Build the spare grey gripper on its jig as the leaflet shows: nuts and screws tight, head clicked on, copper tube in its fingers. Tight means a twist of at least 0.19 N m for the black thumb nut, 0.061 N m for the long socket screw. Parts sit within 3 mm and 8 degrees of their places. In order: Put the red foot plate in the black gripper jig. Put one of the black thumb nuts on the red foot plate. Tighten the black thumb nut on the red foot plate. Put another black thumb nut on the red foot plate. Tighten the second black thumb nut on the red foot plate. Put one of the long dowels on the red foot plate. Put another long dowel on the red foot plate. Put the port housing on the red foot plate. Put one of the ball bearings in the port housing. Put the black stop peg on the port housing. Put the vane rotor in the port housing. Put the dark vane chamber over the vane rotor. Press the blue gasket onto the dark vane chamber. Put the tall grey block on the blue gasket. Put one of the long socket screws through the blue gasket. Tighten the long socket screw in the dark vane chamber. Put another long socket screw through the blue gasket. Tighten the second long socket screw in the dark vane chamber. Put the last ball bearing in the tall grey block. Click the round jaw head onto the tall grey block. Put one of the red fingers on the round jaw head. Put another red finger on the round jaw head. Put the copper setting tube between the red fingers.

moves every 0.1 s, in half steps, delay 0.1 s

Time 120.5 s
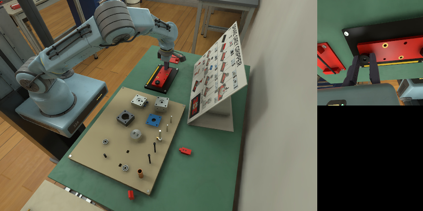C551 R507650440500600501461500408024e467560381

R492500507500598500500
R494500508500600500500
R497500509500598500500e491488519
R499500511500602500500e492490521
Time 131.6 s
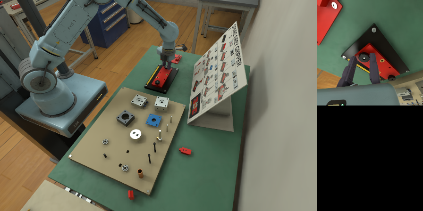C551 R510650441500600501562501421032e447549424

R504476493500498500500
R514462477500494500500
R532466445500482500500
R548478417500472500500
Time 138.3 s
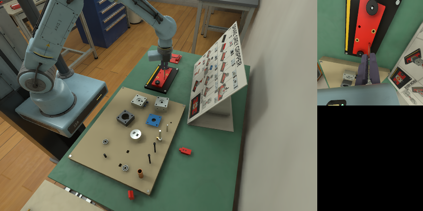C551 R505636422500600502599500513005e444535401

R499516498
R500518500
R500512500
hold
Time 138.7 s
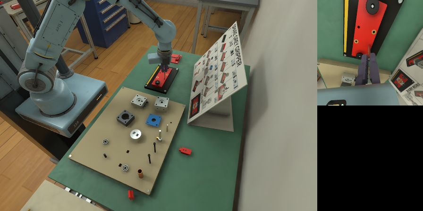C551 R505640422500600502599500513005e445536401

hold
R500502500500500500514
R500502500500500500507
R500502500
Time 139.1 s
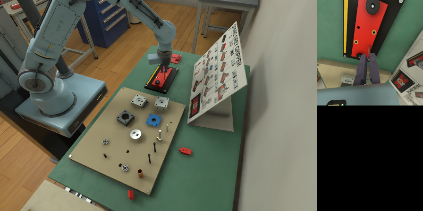C551 R505640422500600502599499513012e445536401

hold
R502498499
R506496500
R506482500
R503456497
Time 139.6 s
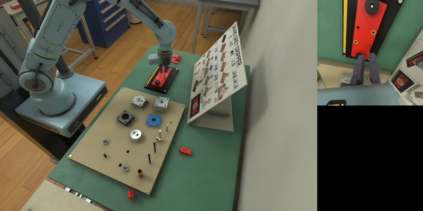C551 R505640422500600502599499513013e445536401

R501442475500498500500
R501450441500494500500
R501472414500492500500
R502488401498490501500
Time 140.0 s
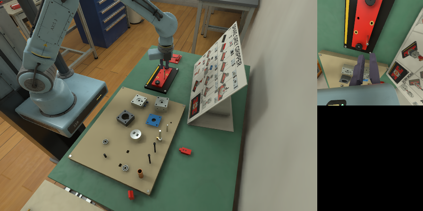C551 R506630415500600502599499515013e441532396

R502498395498490501500
R502502395498490501500
R500502396500490500500
R501502398500490500500
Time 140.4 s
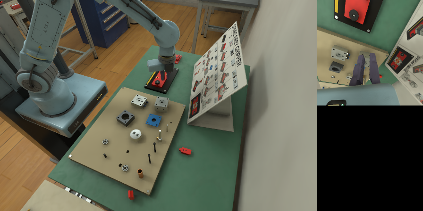C551 R506628392500600502597500523013e440530385

R502502395498490501500
R503502397498490501500
R503502397498490501500
R500502396498490501500
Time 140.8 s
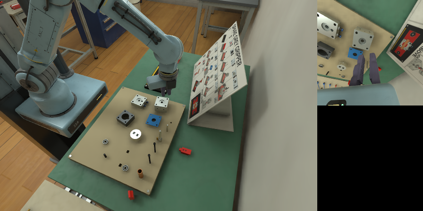C551 R507629369500600501595500530013e440531374

R500510402498490501500
R500522410500492500500e509520445
R502530437500494500500
R500532466
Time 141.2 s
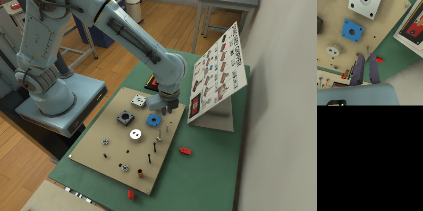C551 R507631348500600501593500537013e442534363

R502526491
R501516498
hold
hold
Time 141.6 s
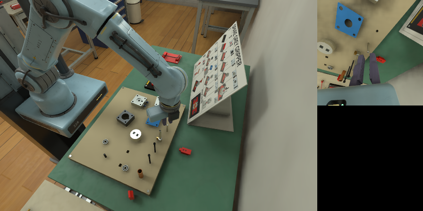C551 R507637343499600501592500538013e444537359

hold
hold
R499516502
R497530503
R496530501
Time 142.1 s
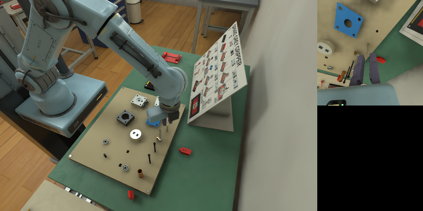C551 R507638344500600501592500538013e444537359

R498520499
R499512498
hold
hold
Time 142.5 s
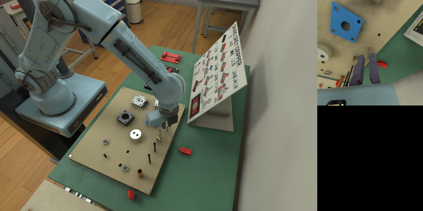C551 R507643344500600501592500538013e446539359

R500500500500498500487
R500500500
hold
hold
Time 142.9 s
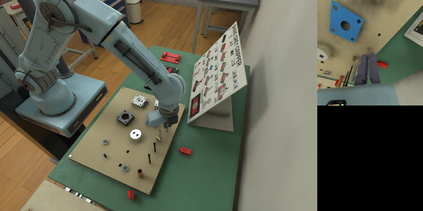C551 R507643344500600501592500539005e446539359

hold
hold
R500470500
R499436502
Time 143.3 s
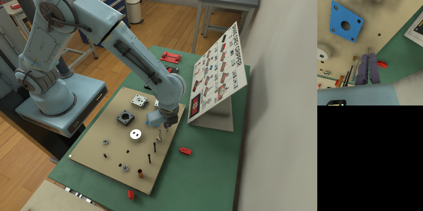C551 R507643344499600501592500539005e446539359

R498412509
R500408521
R496424551
R492450579
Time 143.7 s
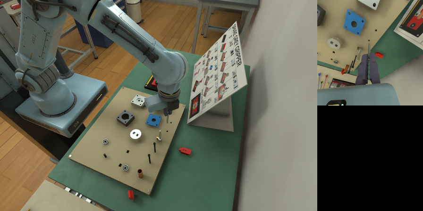C551 R507624347500600501592500539005e439532362

R494480600500502500500
R493504602
R492512607
R492510605
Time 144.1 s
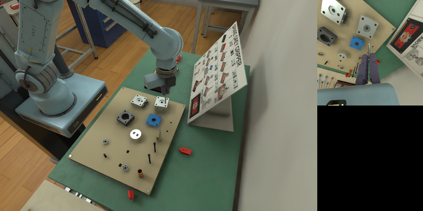C551 R505621369500600500592500538005e435527373

R492510605
R492512607
R492512605
R492512605
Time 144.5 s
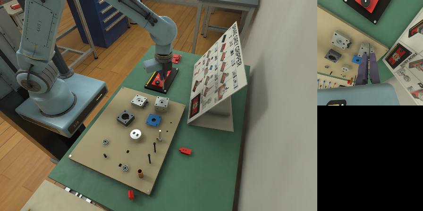C551 R503623392499600500592500538005e435526383

R494512606e507508538
R494512604e510510539
R492512605502500499500
R490514607
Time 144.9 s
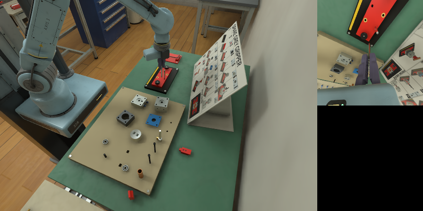C551 R501626415500600500592500538005e437528392

R493522594
R496532576
R497538547
R499534519
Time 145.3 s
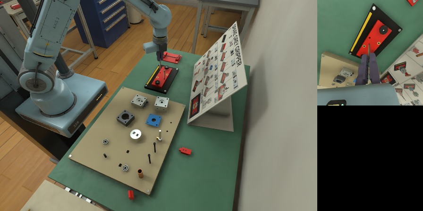C551 R499631434500600500592500538005e440532403

R499520504
R500508500
hold
hold
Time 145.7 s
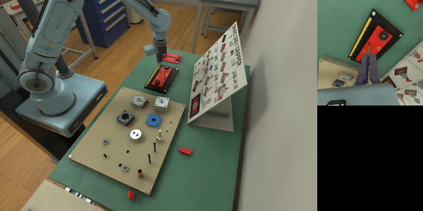C551 R499635435500600501592500538005e442534405

R500500500
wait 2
R499506498
R499512498
R499514496
R499512496
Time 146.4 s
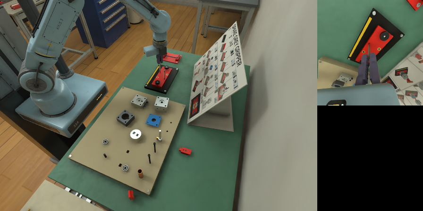C551 R499637435500600501592500538005e442535405

R499514498
R500520500
hold
R500504500
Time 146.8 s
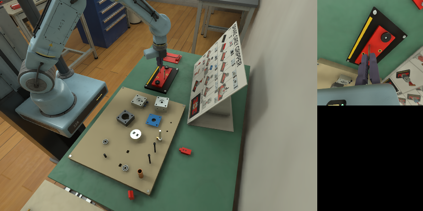C551 R499640435500600501592500538005e444536405

hold
hold
R500504500500500500514
R500504500500500500507
hold
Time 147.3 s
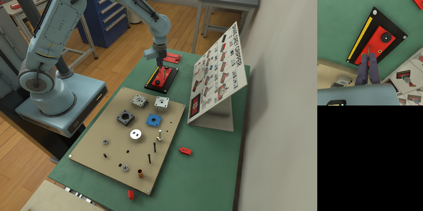C551 R499640435500600501592500538008e444536405

hold
R502498499
R507496502
R507482502
